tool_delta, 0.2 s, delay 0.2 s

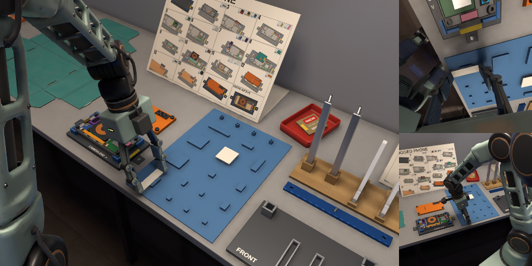R -108 640 545, 22 96 -17, 61 0 79, 67. Base. Camera 671, 1 68 73, 100 -1 0

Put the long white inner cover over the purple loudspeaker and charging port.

R504502461500500500490 B500500500
